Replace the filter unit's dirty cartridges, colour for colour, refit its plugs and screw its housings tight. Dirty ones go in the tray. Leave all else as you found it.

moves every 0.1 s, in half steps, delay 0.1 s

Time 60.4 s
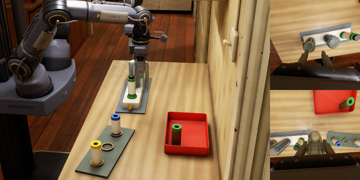C528 R506662589501600500493500400055e433590563 L498666664500600500463500407046e438576705

R464470588500462500500 L504496609
R465476584502462500500 L502494606
R469486571502466500500 L502496587
R477496553500470500500 L502498565
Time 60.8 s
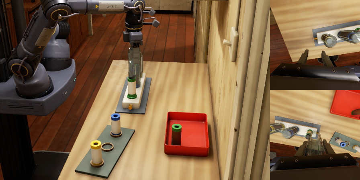C528 R499656608500600500521500402055e432587567 L499665688500600500463500407046e432575715

R486506531500480500500 L500498543
R492508514500490500500 L498496523
L497498507
R498500498 L498498500
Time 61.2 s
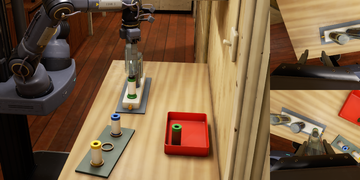C528 R496656616500600500536500407055e433586569 L500665698500600500463500407046e430575718

hold
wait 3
R498498498
R497498496 L499500496
hold
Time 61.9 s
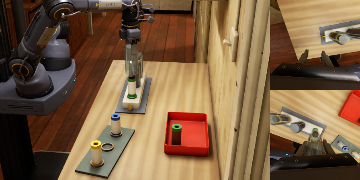C528 R496656616500600500536500407055e433586569 L500665698500600500463500407046e430575718

L498498498
hold
hold
R498510500
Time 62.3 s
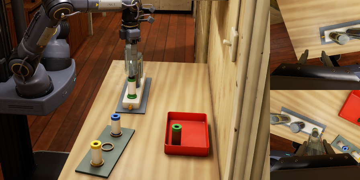C528 R496656615500600500536500407055e433586569 L500665698500600500463500407046e430575718

R500522500
R500542500
R498560500
R496572499
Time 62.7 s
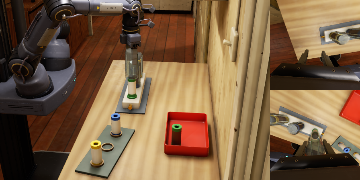C528 R496663616500600500536500407055e435588569 L500665698500600500463500407046e430575718

R498574498
R498568500
R498556500
R498542500
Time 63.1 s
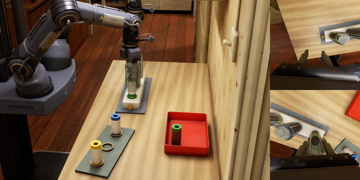C528 R496679616500600500536500407055e439592568 L500665698500600500463500407046e430575718

R498526500
R498518498
R498510498500502500500
R496508503504514501500
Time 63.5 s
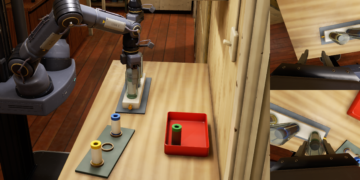C528 R496684615500600500536500407055e442594569 L500664698500600500463500407046e430575718

R496510501500534500500
R496510501500568500500
R496510501500596500500
R496510503500608500500
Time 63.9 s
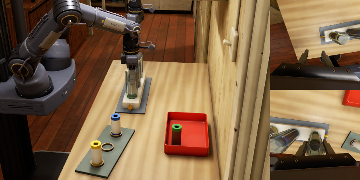C528 R496684615500600500501500400055e441592570 L500665698500600500463500407046e430575718

R496510503500612500500
R496508503500614500500
R496508503500612500500
R496508503500612500500
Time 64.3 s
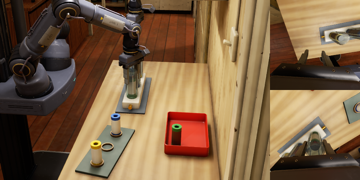C528 R496684615500600500428500430055e440589575 L500665698500600500463500407046e430575718

R498508502500614500500
R498508502500612500500
R498508502500612500500
R498508502500614500500
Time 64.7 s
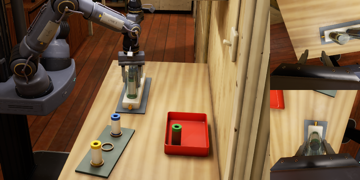C528 R496684615500600500400500505055e438586581 L500665698500600500463500407046e430575718

R499508504500612500500
R499508504500612500500
R498508502500614500500
R500508502500610500500
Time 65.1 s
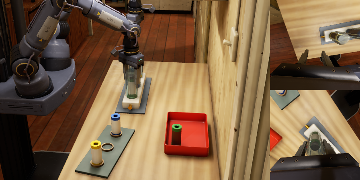C528 R496684615500600500435500576055e436583587 L500665698500600500463500407046e430575718

R500506502500614500500
R500506502500614500500
R500506502500614500500
R500506502500612500500
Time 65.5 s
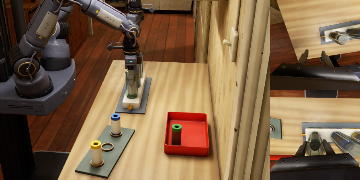C528 R496684615500600500511500599055e435581593 L500665698500600500463500407046e430575718

R500506502500616500500
R500506502500612500500
R500506500500610500500
R500506500500612500500
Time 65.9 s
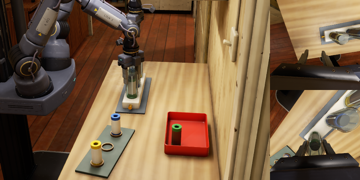C528 R496684615500600500580500560055e433580601 L500665698500600500463500407046e430575718

R500506500500614500500
R500506500500614500500
R498504500500614500500
R498504500500614500500
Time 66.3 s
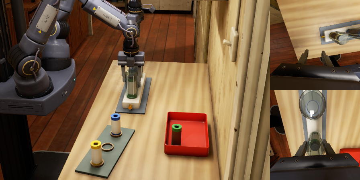C528 R496685615500600500598500483055e432580609 L500665698500600500463500407046e430575718

R498504500500614500500
R498504500500612500500
R498504500500608500500
R498504500500582500500
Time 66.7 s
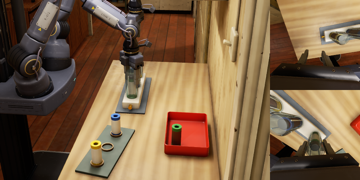C528 R496685615500600500555500416055e431582619 L500665698500600500463500407046e430575718

R498502500500556500500
R498502500500528500500
hold
hold
